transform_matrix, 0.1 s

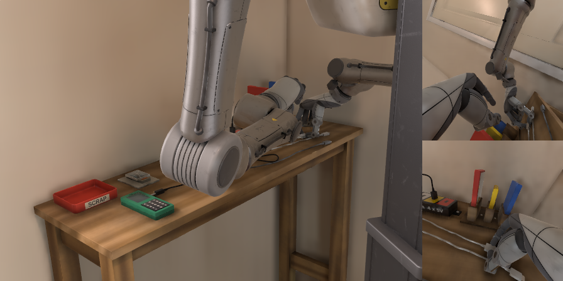R 701 -111 3, -8 33 -94, 93 37 4, 3, tips 17 36 122, 19 63 123, 7 47 73, -11 44 64. L 587 -33 126, 75 -37 -54, -22 64 -74, 9, tips 16 -33 134, 17 -69 135, 7 -47 80, -11 -43 71. Base. Camera -574 415 449, 93 -18 -31, -21 -98 -4
right matrix: -0.358 0.930 -0.084 0.701 0.870 0.365 0.330 -0.111 0.337 0.045 -0.940 0.003; gripper: 0.003; thumb: 0.017 0.036 0.122; index: 0.019 0.063 0.123; middle: 0.007 0.047 0.073; ring: -0.011 0.044 0.064
left matrix: -0.620 -0.222 0.752 0.587 -0.677 0.636 -0.370 -0.033 -0.397 -0.739 -0.545 0.126; gripper: 0.009; thumb: 0.016 -0.033 0.134; index: 0.017 -0.069 0.135; middle: 0.007 -0.047 0.080; ring: -0.011 -0.043 0.071
base: 0.000 0.000 0.000

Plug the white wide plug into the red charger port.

right matrix: -0.362 0.928 -0.086 0.702 0.869 0.370 0.330 -0.111 0.338 0.044 -0.940 0.004; gripper: 0.000; thumb: 0.018 0.047 0.119; index: 0.021 0.053 0.119; middle: 0.007 0.047 0.070; ring: -0.011 0.045 0.063
left thumb: 0.015 -0.033 0.134; middle: 0.006 -0.047 0.080
